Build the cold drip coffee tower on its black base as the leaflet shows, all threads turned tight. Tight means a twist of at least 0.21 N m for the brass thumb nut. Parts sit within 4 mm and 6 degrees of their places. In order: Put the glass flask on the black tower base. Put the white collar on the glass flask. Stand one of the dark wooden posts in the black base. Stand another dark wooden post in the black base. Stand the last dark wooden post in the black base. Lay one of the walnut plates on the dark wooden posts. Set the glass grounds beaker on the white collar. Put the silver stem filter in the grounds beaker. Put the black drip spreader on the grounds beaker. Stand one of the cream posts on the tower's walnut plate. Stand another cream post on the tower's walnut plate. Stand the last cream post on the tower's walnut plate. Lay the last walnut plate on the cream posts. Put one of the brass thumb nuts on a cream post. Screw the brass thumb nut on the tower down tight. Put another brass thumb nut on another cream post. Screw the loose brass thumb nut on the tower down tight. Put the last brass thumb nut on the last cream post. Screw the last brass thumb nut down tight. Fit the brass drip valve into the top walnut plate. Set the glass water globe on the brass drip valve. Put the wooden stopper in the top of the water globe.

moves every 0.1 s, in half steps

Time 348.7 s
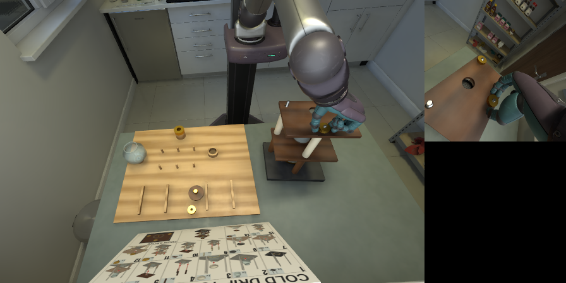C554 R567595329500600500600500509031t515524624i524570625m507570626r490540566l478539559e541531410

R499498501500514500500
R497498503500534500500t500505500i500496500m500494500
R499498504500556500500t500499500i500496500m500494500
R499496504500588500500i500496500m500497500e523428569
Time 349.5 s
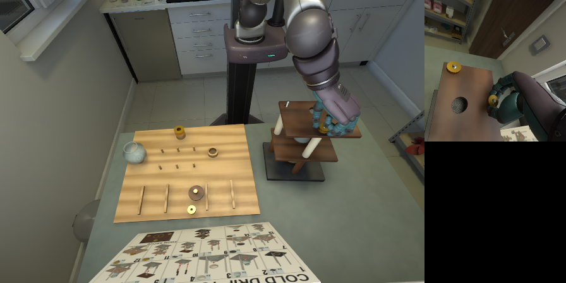C554 R567595329499600501576501435020t514528624i523564625m506564625r490540564l479539558e548514427

R500494500497634500500m500490496r500500497e607472574
R501494499497630500500r500500497l501500498
R503494500499628501500r500500497l500500498
R503494500499628501500r500500497l500500498
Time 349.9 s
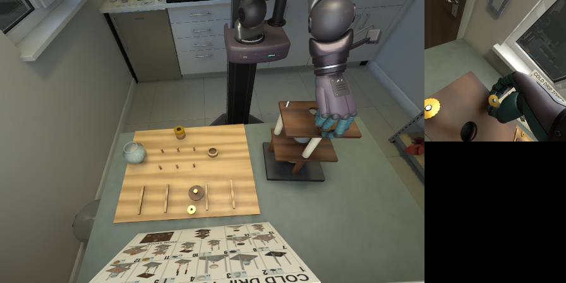C554 R567595329500600502522502403020t515529624i524564625m507564625r490540561l479540555e566511437

R503496500497630503500e687590521
R501496501497634503500t502517495r500501497l500501498
R501496501497640503500
R501498501499644504500
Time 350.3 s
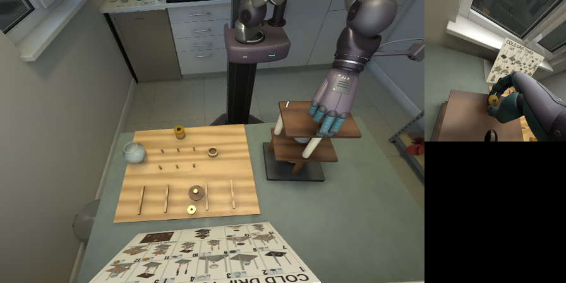C554 R567595329502600501445502416020t514529624i524563625m507564625r490541557l478541552e593526439

R501498501499646504500r500501499l500501499
R501498501500642506500
R499498501501632504500
R499498501503614503500t504517495r499501499l500500499
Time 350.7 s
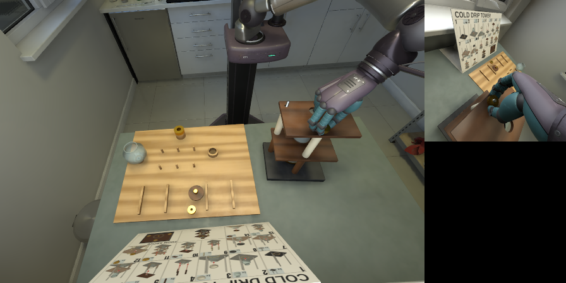C554 R567595329501600499402501478019t513529624i524563625m507564626r490542557l478542552e599546427

R499498501501590501500
R499498501501566501500
hold
hold
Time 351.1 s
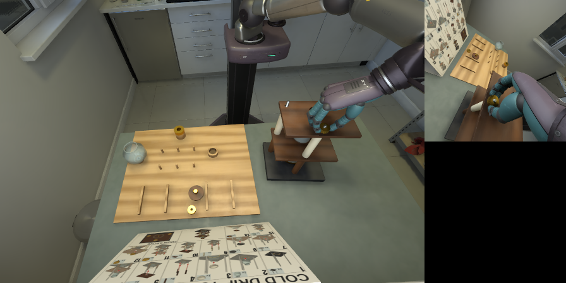C554 R567595329500600499402500520019t513529624i524563625m507564626r490542556l478542551e591553414

R499498501501506499500
hold
hold
R499498501501488501500t505515496i499496499m499491496r500501500
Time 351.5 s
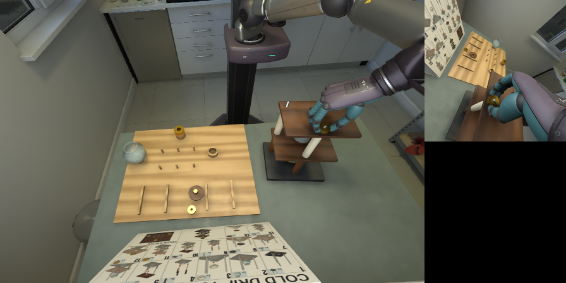C554 R567595329500600499403500523019t513529624i524563625m507564626r490542556l478542551e590554413

R500498503501472501500t502506499i500498500m500496499e528494523
R500496503501446501500t500499500i500501500m500501500r500499500
R500494503500422500500t500497500i500503500m500503500r500499500
R500494503500400500500t499496500i500505500m500505500
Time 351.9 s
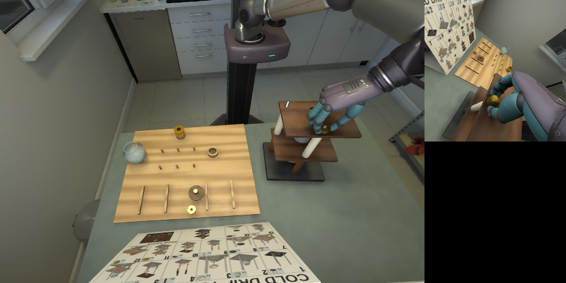C554 R568595328500600500400500501023t513527624i524565625m506566626r490542556l478542551e596550420

R500494506500384500500t500495499i500505500m500506499r500499504l500499503e542422602
R500496506501374501500t501497500m500503499
R500498506500370503500t502499500r500499507l501498506
R499498504500368503500l501500503
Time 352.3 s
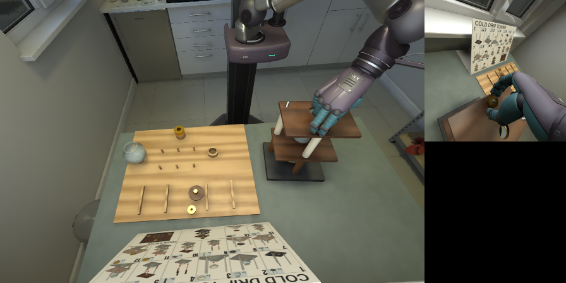C554 R568594328501600500419501441032t514523624i524569625m506571625r490541561l478540555e600537435

R499498504499368501500r500500504l500501503
R499498504499368501500i500501500r500500502l500500502
R500496503497368500500r500500502
R500494503497370500500e325418484
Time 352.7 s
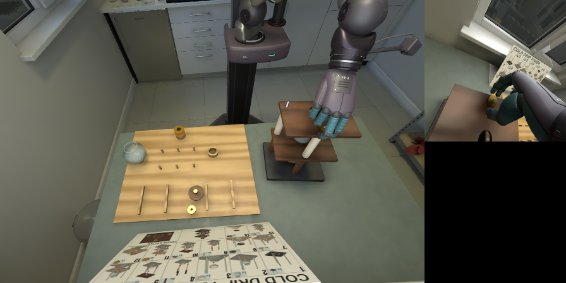C554 R567595329501600502477502403032t515523624i524570625m506571625r490540565l478540558e581517440

R500492503496370499500l501500501
R500492503496370499500
R499492501496370499500
R499492501496368499500l500499501e397526430
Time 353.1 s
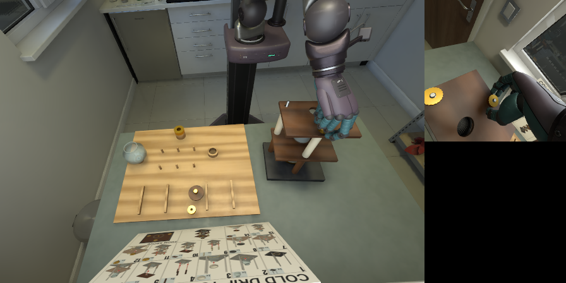C554 R567595329499600502545502411032t515523624i524570625m506571625r490540566l479540559e556511434

R496494501497366497500e417546419
R497496503499366496500
R497496503499368496500
R496498501501374496500
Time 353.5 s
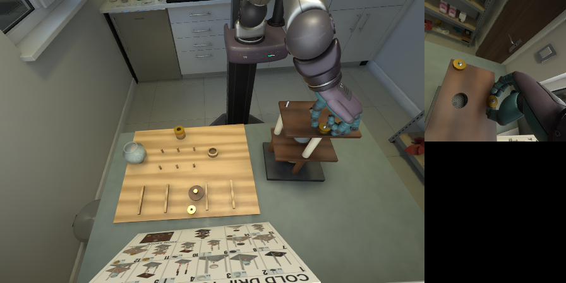C554 R568594329499600500592501462032t515523624i524570625m506571625r490540566l478539560e545519421

R496500501500382497500
R494504503501400499500
R496506504501422499500
R496504504501452499500
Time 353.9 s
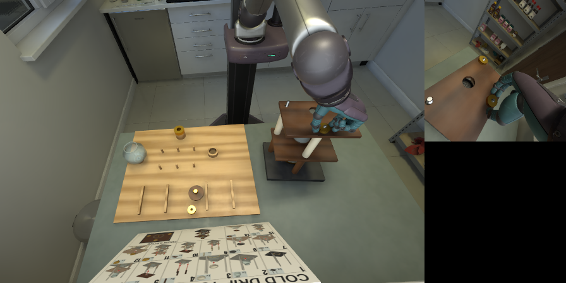C554 R567595329500600499598501519032t515523624i524570625m506571625r490540566l478539560e541533408

hold
hold
hold
hold
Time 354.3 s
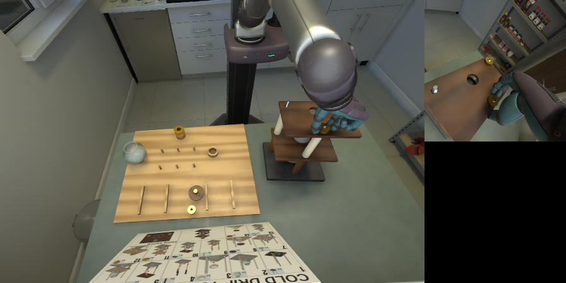C554 R567595329500600500596500529032t515523624i524570625m506571625r490540566l478539560e541537405

Rt500504500i500497500m500496500
Rt500505500
Ri500496500m500496500
Rt500504500i500496500m500496500
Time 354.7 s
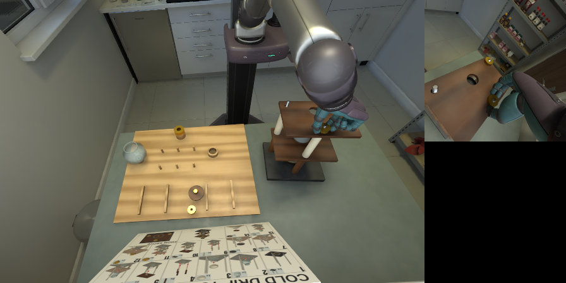C554 R567595329500600500596500529025t515527624i524567625m506567625r490540566l478539560e541537405

Rt500504500m500496500
Rt500499500i500501500m500496500
Rt501506498i500498499m500498499
Rt502524492i498489497m499490496r500500498l501501498
Rt504533487i498484495m499486493r500500497
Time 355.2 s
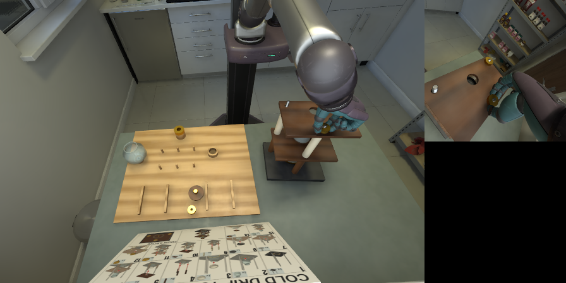C554 R567595329500600500596500529019t515530624i523565625m506563625r490540565l479539558e541537405

Rt504530488r500500497l501500497
Rt504530487i498484495m500486494r500500497l500500498
R499498504500512500500t504531487r500500497l500500498
R499498504500530500500t504532486i497483494m499485493r500500497l500500498
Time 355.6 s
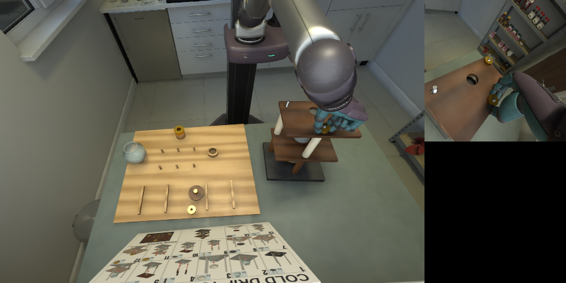C554 R567595329500600500596500526018t515531624i524565625m507563625r490540561l479540556e541537405

R499498504500556500500t505536483i497481493m499483492r500500497l501501498e507440544
R499498504500578500500l501501498
R500498503500592500500t506537482m499482492r500501497l500501498
R500498503500598500500t507541478i497479492m498480490l500500498
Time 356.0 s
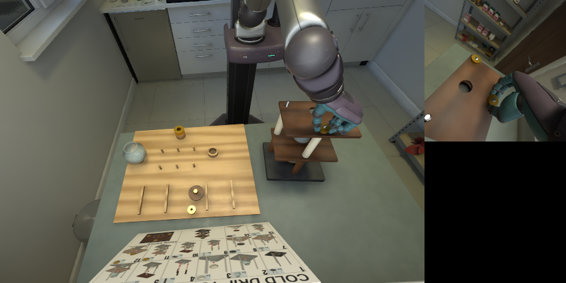C554 R567595329500600501599500486017t513531624i523564625m506563625r490541558l479541553e542526413

R500498503500600500500t508541478l500501498
R501498501497600500500r500501499
R501496501497600500500l500501499
R501496501497600500500
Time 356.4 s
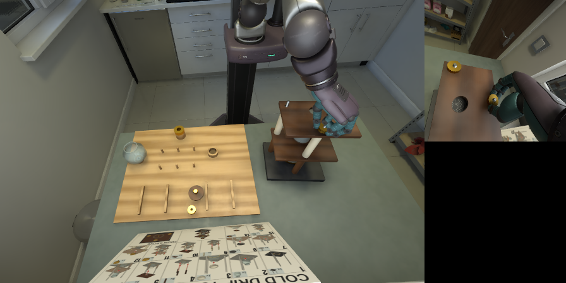C554 R567595329500600500578500437017t514531624i523564625m506562624r490542557l478542551e546515425

R503496500500602500500r499501499e567466563
R503496500500602500500
R503496500499604501500
R503498500499604501500
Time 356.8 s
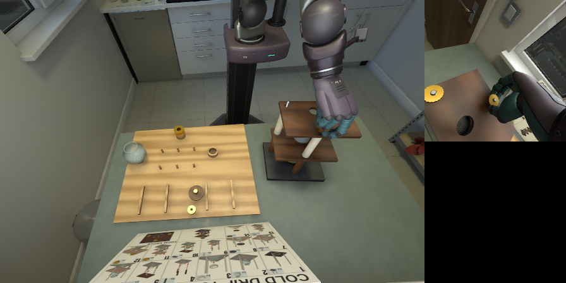C554 R567596329500600501533501406017t512531624i523564625m506563625r490542556l478542551e557511434

R501498499497592500500
R501498499497574500500e603526525
R500498500497548500500t512541478r500501500
R500498500499526501500
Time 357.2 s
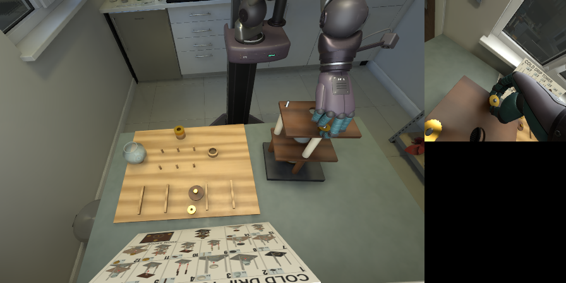C554 R568596329501600500495500400016t509531623i523562625m506563625r490543556l478542551e572513439

hold
Rt515542478
hold
hold
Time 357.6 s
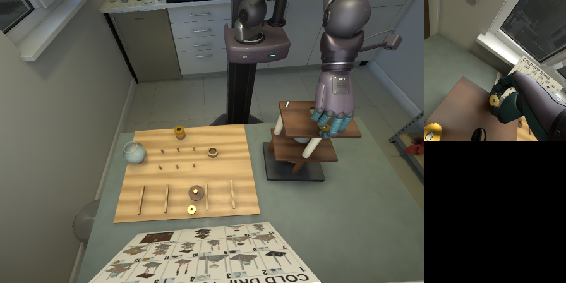C554 R568596329500600500493500400017t510531624i523562625m506563625r490543556l478542551e575514440

R497498500500526500500
R499498499500546500500t515542477
R500498500499548501500
hold
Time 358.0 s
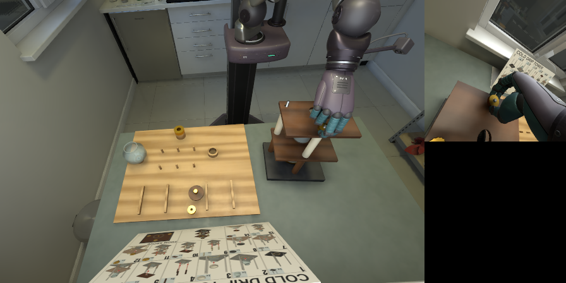C554 R568596329500600500474500404017t510531624i523562625m506563625r490543556l478542551e582517440

hold
Rt516542477
hold
hold
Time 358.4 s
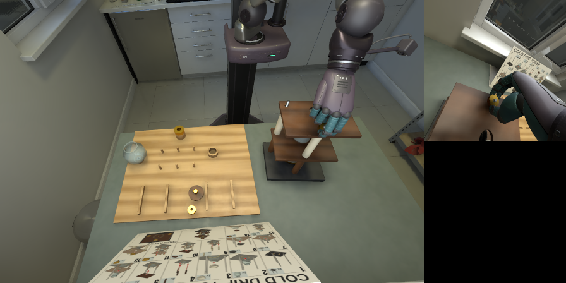C554 R568596329500600500470500404017t510531624i523563625m506563625r490543556l478542551e584519441

R499498499500526500500
R499498499500548500500t517543477
R500498500500548500500
hold
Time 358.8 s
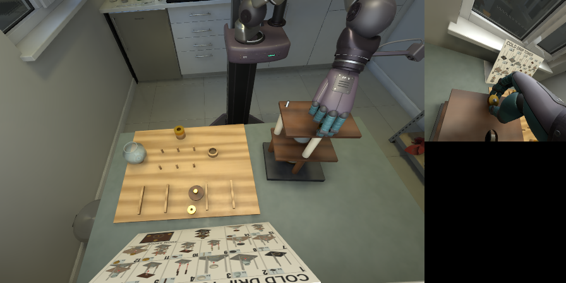C554 R568595329500600500453500412017t511531624i523563625m506563625r490543556l478542551e590523440

hold
hold
hold
Rt518543476
R500498500500516500500
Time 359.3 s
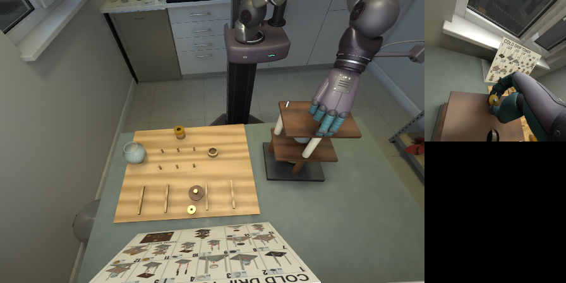C554 R568595329500600500450500413017t511531624i523563625m506563625r490543556l478542551e592525440

R500498500500540500500
R500498500500548500500
R501498499500538503500
hold
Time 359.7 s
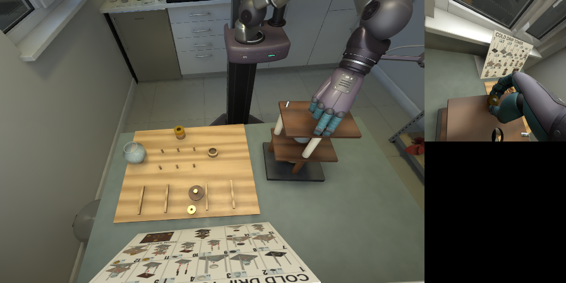C554 R568595329500600500435500424017t511531624i523563625m506563625r490543556l478542551e597530439

R500498500500510500500
Rt519543475i497480491
hold
R500498500500506500500
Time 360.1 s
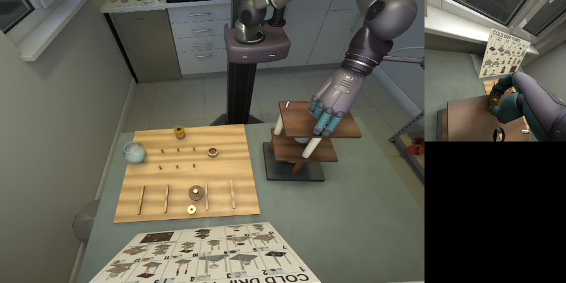C554 R568596329500600500432500427017t511531624i523563625m506563625r490543556l478542551e597531438

R499498499500520500500
R499498499500534500500
R499498499500532500500
hold
